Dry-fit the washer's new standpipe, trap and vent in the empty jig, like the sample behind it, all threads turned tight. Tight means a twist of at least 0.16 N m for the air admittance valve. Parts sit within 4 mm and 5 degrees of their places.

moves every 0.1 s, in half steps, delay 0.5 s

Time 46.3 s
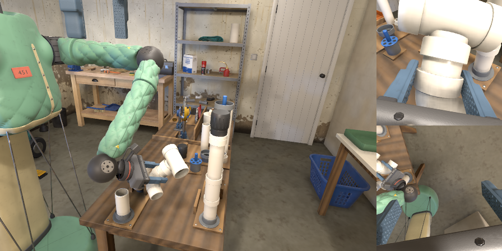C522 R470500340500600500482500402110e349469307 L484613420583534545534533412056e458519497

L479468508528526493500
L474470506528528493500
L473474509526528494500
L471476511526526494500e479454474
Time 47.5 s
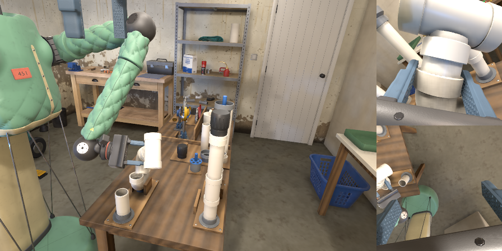C522 R469500340500600500482500402110e349470307 L471597423600507498493579439056e452491491

L469514511528528493500e522526542
L471518511528528493500e520530542
L475522508528528493500e520532546
L479526508526528494500e521534552
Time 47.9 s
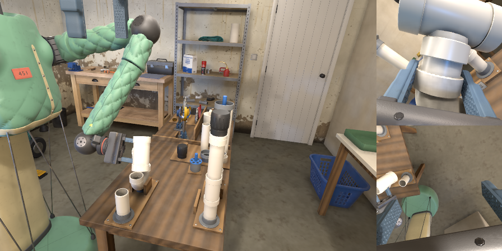C522 R470500340500600500482500402110e349470307 L464598426598505479486590458056e456494499

L480530506526528496500e519534552
L482534504526526496500e519534552
L488536503520522494500e516544547
L490538503512514497500e514556539
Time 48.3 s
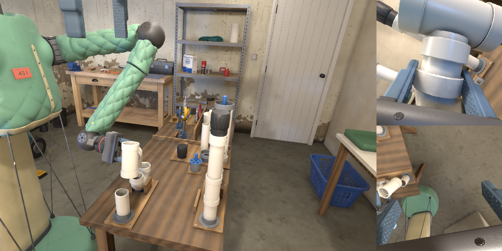C522 R469500340500600500482500402110e349470307 L458602427592507461484597480056e460500508

L496524502506506499500e508540525
L496508500502502500500
hold
hold
